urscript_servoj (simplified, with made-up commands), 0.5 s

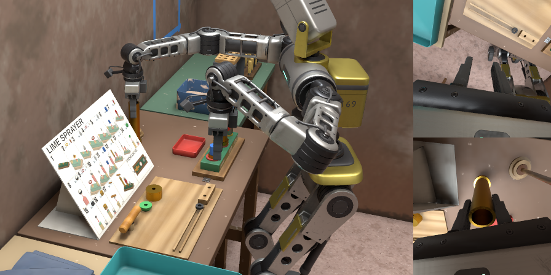R joints 89 21 -90 53 -91 90 33, 590 -175 156, 0 0 -100, -1 -100 0, 37. L joints 102 77 -76 119 105 -111 -143, 336 334 290, 0 0 -100, -13 -99 0, 36. Torso joints 396. Base. Camera 443 1630 1021, -5 -88 -47, -100 4 4
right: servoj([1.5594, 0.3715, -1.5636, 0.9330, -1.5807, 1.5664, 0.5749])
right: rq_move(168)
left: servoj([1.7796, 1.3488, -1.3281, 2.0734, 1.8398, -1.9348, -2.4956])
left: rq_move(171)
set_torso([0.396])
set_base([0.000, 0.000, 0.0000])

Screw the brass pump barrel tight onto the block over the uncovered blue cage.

right: servoj([1.6570, 0.5072, -1.5610, 1.3562, -1.5121, 1.6379, 0.5105])
right: rq_move(196)
left: servoj([1.7802, 1.3500, -1.3276, 2.0743, 1.8403, -1.9351, -2.4958])
